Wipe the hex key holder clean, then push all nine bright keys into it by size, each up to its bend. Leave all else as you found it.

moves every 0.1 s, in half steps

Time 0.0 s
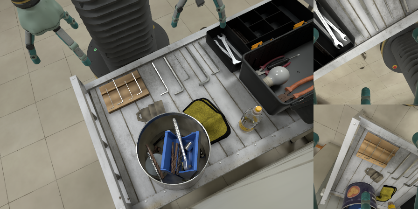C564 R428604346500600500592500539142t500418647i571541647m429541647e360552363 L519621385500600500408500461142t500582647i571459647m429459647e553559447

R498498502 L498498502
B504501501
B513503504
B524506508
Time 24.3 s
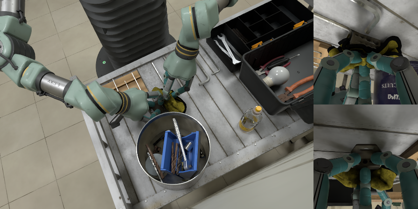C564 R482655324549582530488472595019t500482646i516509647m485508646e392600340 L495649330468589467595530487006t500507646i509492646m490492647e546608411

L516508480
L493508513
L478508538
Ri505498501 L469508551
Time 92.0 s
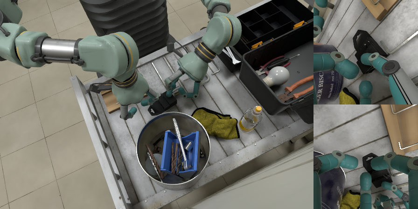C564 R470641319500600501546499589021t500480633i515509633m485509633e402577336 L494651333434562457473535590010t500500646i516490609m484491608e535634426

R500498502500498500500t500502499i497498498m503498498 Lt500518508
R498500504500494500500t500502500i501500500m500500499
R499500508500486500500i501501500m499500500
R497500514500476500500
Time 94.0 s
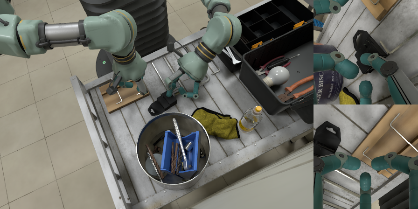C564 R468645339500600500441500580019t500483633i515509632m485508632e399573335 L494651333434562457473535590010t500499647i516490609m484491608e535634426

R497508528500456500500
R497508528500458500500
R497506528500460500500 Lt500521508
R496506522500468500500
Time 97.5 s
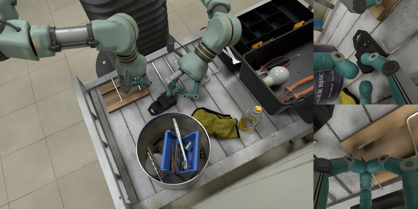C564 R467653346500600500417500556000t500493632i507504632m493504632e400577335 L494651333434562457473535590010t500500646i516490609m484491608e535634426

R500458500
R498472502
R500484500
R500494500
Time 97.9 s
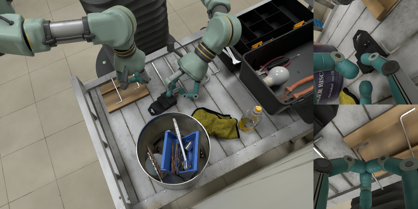C564 R467648346500600500418500557000t500493632i507504632m493504632e399573335 L494651333434562457473535590010t500500646i516490609m484491608e535634426

hold
hold
R500498496500506500500
R499496490500512500500
R498494480502524500500
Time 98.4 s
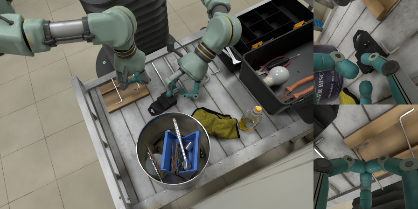C564 R467648345500600500419500559000t500493632i507504632m493504632e399573335 L494651333434562457473535590010t500500646i516490609m484491608e535634426

R497492474502534500500
R499492468500542500500 Lt500519508
R499490468500544500500
R499490466500546500500
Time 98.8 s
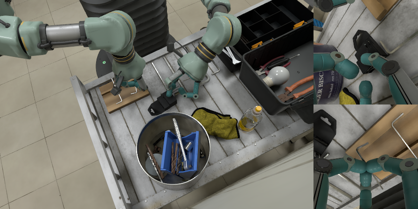C564 R467647340500600501435500576000t500493632i507504632m493504632e398574335 L494651333434562457473535590010t500500646i516490609m484491608e535634426

R499488466500546500500
R499490466500546500500
R499490466500544500500
R499492466500544500500
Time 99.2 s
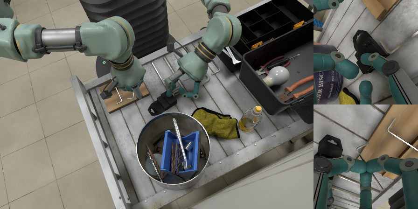C564 R467645334501600501458499591000t500493632i507504632m493504632e397574335 L494651333434562457473535590010t500500646i516490609m484491608e535634426

R499494466500546500500
R498498464500546500500
R498504464500544500500
R498508464500544500500
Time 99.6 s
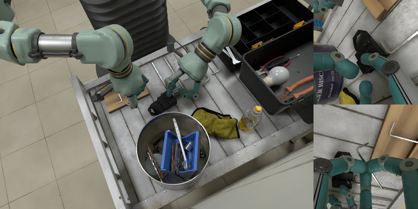C564 R467645327501600501485499599000t500493632i507504632m493504632e397576335 L494651333434562457473535590010t500500646i516490609m484491608e535634426

R499510466500544500500
R498510464500546500500
R498510464500546500500
R498510464500546500500
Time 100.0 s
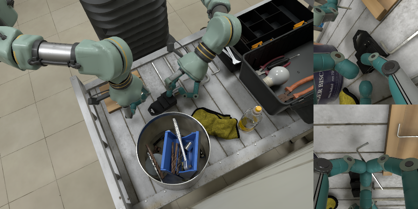C564 R466647321501600501513499599000t500493632i507504632m493504632e398578335 L494651333434562457473535590010t500500646i516490609m484491608e535634426

R501510466500544500500
R503512470500540498500
R506516475500536498500
R513526489500526500500
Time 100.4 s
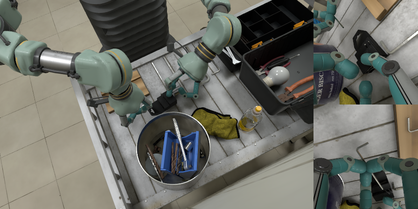C564 R467649315502600501537498593000t500493632i507504632m493504632e399581336 L494651333434562457473535590010t500500646i516490609m484491608e535634426

R518532502500516500500
R521530510
R517522510
R511510507
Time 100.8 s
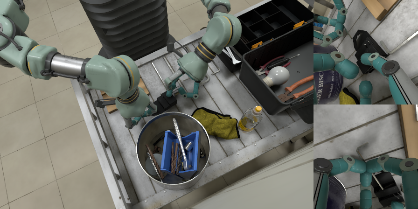C564 R470654316502600501544498590000t500493632i507504632m493504632e403585337 L494651333434562457473535590010t500500646i516490609m484491608e535634426

hold
hold
hold
R513502511498498502500
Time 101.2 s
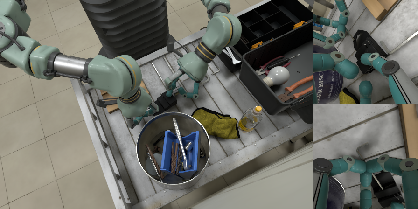C564 R471655316502600501544498590000t500493632i507504632m493504632e403585337 L494651333434562457473535590010t500500646i516490609m484491608e535634426

R524502518498498504500
R530502523498498504500
R526502517
R518502514
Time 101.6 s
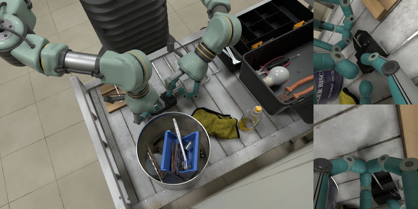C564 R475656320500600500543500590000t500493632i507504632m493504632e408585337 L494651333434562457473535590010t500500646i516490609m484491608e535634426

R511502509
hold
hold
hold
R502498502
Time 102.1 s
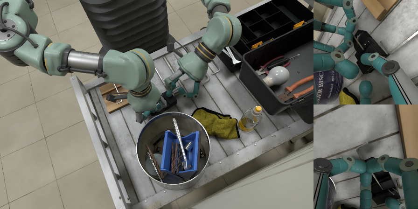C564 R476656320500600500543500590000t500493633i507504632m493504632e409585338 L494651333434562457473535590010t500500646i516490609m484491608e535634426

R504498504
R506498503
R506498503
hold
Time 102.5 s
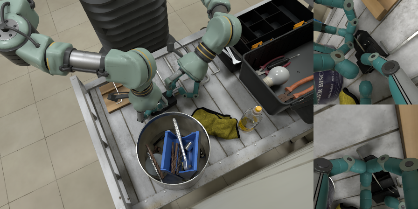C564 R478656321500600500543500590000t500493633i507504632m493504632e410585338 L494651333434562457473535590010t500500646i516490609m484491608e535634426

R504500504
R504500504
R504500504
R502498502
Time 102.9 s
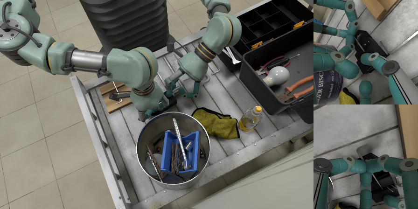C564 R478656321500600500543500590000t500493633i507504632m493504632e411586338 L494651333434562457473535590010t500500646i516490609m484491608e535634426

hold
hold
R507498505
R513498509 Lt500518508
R519498512
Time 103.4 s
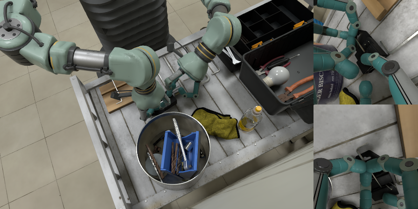C564 R480656322500600500543500590000t500493632i507504632m493504632e412586338 L494651333434562457473535590010t500499646i516490609m484491608e535634426

R519500512t500504498m505497497
R513500511t500501499i498499498m502499498
Rt500495499i503502499m497502499
R500498502t500491500i507504500m493504500 Lt500519509
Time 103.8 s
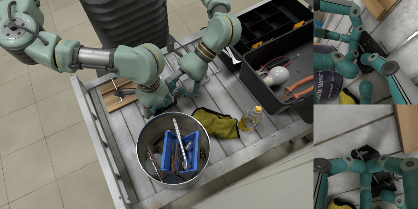C564 R482656324500600500543500590003t500491632i508505632m492505632e414586339 L494651333434562457473535590010t500499646i516490609m484491608e535634426

Rt500491501i507505501
hold
Rt500498500i502501500 Lt500520508
Lt500521508
R500498500m499501500
R500490500
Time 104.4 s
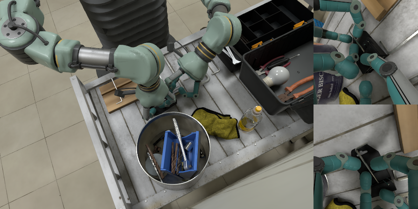C564 R482656324500600500543500590017t500483633i514508632m486508632e414586339 L494651333434561457473535590011t500498647i516490609m484491608e535634426

R498482500m499501500 Lt500521508
R489470495502502496500 Lt500522508
R475464488507504491500
R455466476512506483500 Lt500522508
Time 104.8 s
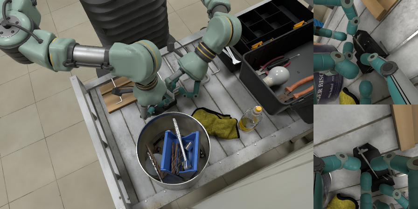C564 R481652323502600501544498590018t500483633i514508632m485509632e411584338 L494651333434561457473535590010t500499647i516490609m484491608e535634426

R443472472518508476500
R445482473516508476500
R458488478512506481500 Lt500522508
R477494488
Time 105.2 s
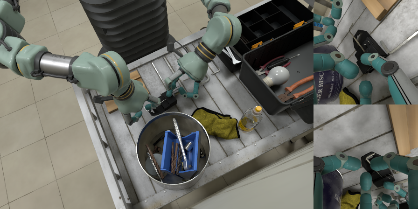C564 R472648319515598510546484587018t500483633i514508632m485509632e397585336 L494651333434562457473535590010t500499646i516490609m484491608e535634426

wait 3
Lt500521508
hold
R500500502
hold
hold
Rt500503501i500500502m500499502
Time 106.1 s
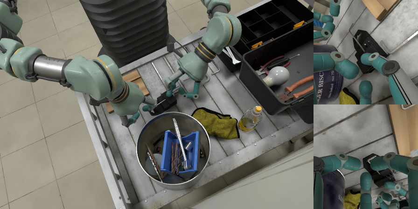C564 R471648318517598511546482587018t500483633i514508632m485509632e395586336 L494651333434562457473535590010t500500646i516490609m484491608e535634426

Rt500513505i499501510m497501511
Rt500530506i498502518m497501518
R500498502t500542498i502505519m497501519
Rt500535493i498502512m503498511
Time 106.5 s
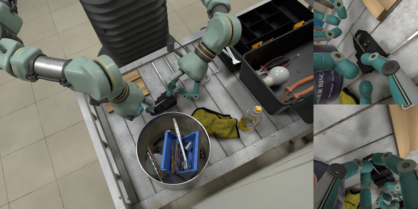C564 R471648318517598511546482587020t500511640i516512651m480511651e395586336 L494651333434562457473535590010t500500646i516490609m484491608e535634426

Rt500523488
Rt500506496
Rt500499501i496498499m503498499 Lt500520508
Rt500490508i493495492m504498492
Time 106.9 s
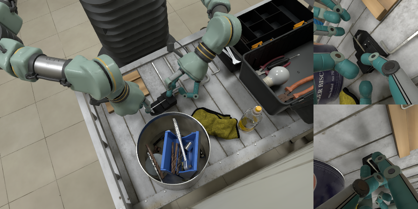C564 R471648318517598511546482587028t500531632i513512655m485508655e395586336 L494651333434562457473535590010t500500646i516490609m484491608e535634426

Rt500483510i497496475m507496476
Rt500474513i502497460m500501461
Rt500481508i510503462m493505463
Rt500483508i507505474m493506475
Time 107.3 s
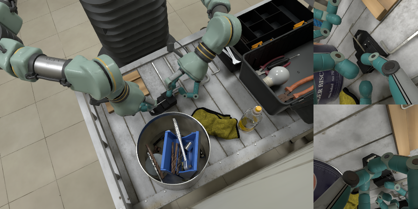C564 R471648318517598511546482587014t500515640i514505621m486506621e395586336 L494651333434562457473535590010t500500646i516490609m484491608e535634426

Rt500491505i501503487m499503487
Rt500493502i502502497m498502497
Rm499501499
R500506500
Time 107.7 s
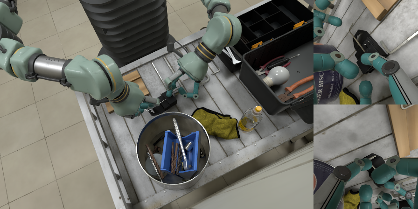C564 R471648318517598511546482587010t500501646i516509608m484509608e395586336 L494651333434562457473535590010t500500646i516490609m484491608e535634426

R502516502
R502526502502502500500
R502530502
R504526504502502498500e507526505
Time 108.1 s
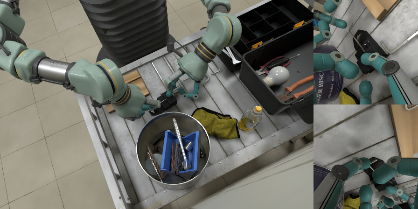C564 R471652318517598512547481586010t500500646i516510608m484510608e396588337 L494651333434562457473535590010t500500646i516490609m484491608e535634426

R507514505504504496500e505526506
R513506509507510493500e503524506
R522500514513516489500
R530500519518520484500 Lt500519508
